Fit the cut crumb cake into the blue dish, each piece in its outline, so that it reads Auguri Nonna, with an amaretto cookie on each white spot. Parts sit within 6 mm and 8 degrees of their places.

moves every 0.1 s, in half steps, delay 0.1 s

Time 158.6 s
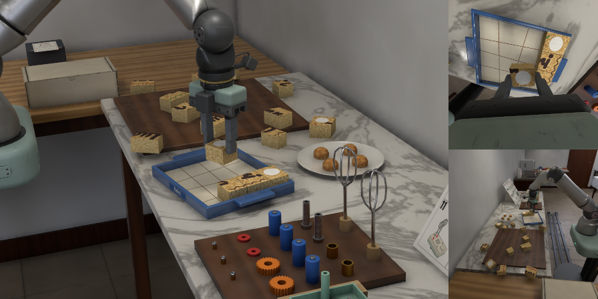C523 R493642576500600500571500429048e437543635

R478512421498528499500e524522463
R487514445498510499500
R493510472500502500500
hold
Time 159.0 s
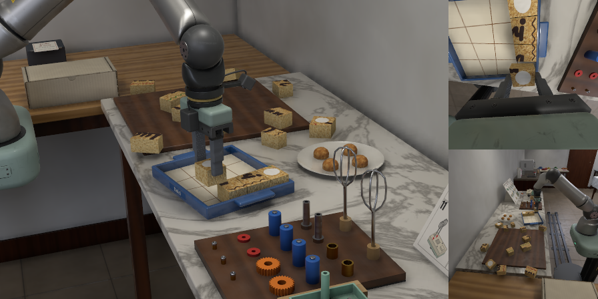C523 R488644558500600500553500415048e442547626

R500500500
hold
hold
R502506501
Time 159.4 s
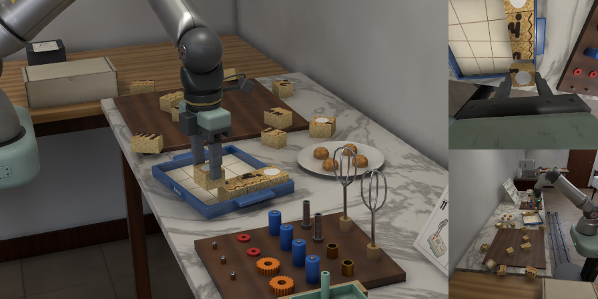C523 R488645557500600500553500415048e443547625

R504514502
R503520499
R502522501
R502520501
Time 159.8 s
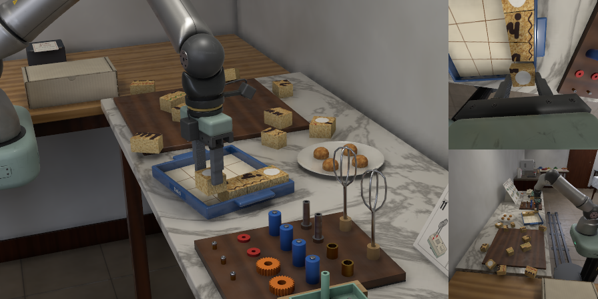C523 R488647557500600500553500415048e444549625

R502518501
R502518501
R502520501
R501520498
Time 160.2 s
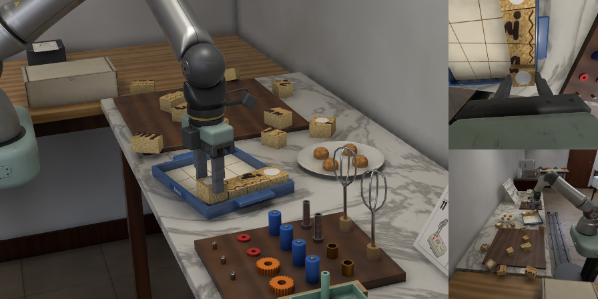C523 R489652557500600500553500415048e445551624

R502516496
R501512498
R501508498
hold
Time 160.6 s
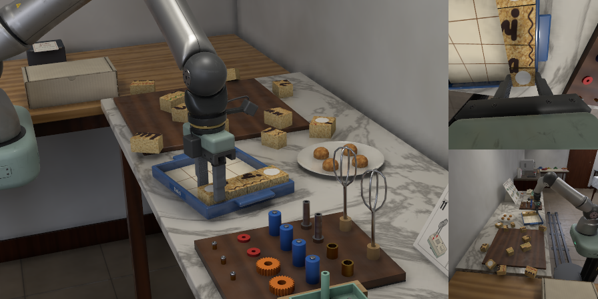C523 R489656557500600500553500415048e447553623

R500502500
hold
R500500500500500500508
hold
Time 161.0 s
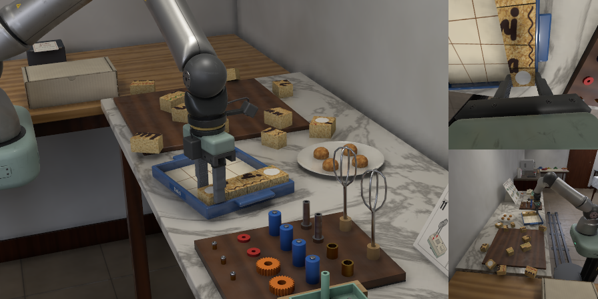C523 R489656557500600500553500415050e447553623

hold
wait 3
R500472500
R500448509500498500500
R498454546500482500500
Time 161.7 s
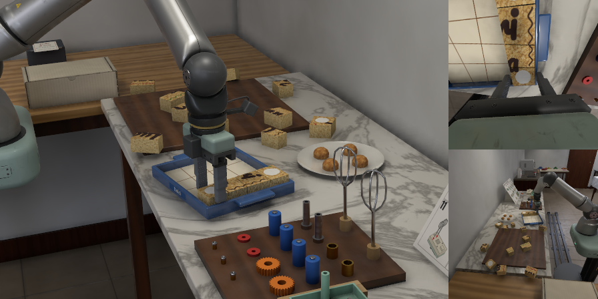C523 R489654557500600500553500415056e446552623

R498476583500464500500
R499488599500448500500e462466555
R498494601499438502500
R496498600499434502500
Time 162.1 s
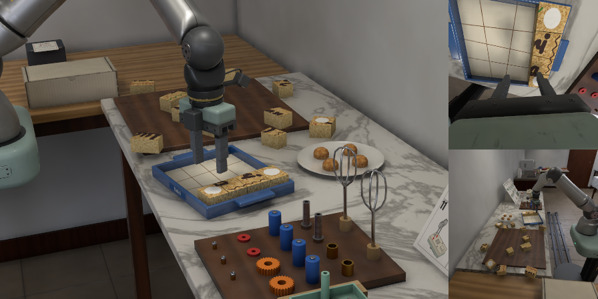C523 R488647572500600500573499431056e438543633

R496498600502432501500
R497498598502432501500
R499498599502434501495
R498498601500434500500
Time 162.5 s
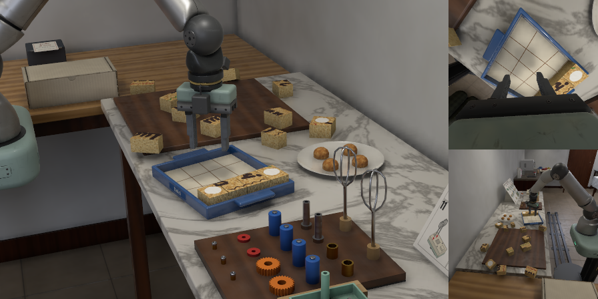C523 R488647594500600500597500477056e429537640

R496498600500434500500
R497498598502434501500
R497498598502434501500
R499498599500434500500
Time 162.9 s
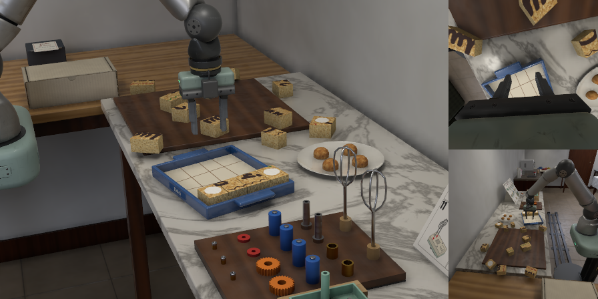C523 R487646614500600500598500521051e422532645

R497498598500434500500e479496525
R497498598502434501500
R498498601502434501500
R498498601500434500500
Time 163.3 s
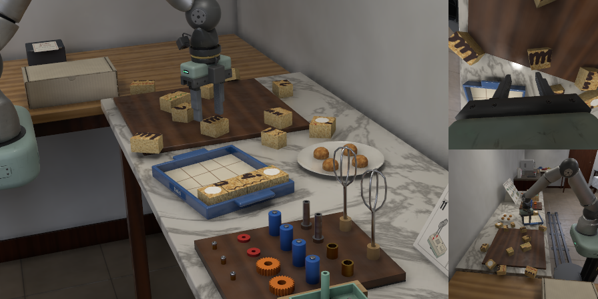C523 R486646639500600500570500572051e417531650

R496500600500434500500
R496498600502434501500
R497498598502434501500
R499500599500434500500
